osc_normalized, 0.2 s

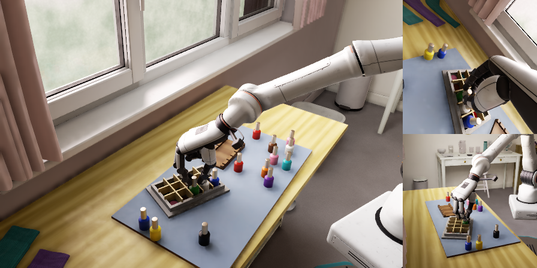R 485 456 84, 0 -1 -100, 67 74 -1, 10, tips 20 50 176, 34 82 178, 8 80 177, -14 61 79, -31 59 72. Camera -210 923 782, 69 -48 -54, -55 -83 3

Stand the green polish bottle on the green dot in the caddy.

[-0.003, -0.001, 0.054, 0.000, 0.000, 0.000, 0.62, 0.005, -0.060, 0.001, 0.000, 0.059, 0.001, 0.000, 0.056, 0.006, 0.001, -0.015, 0.039, -0.005, -0.002, 0.021]
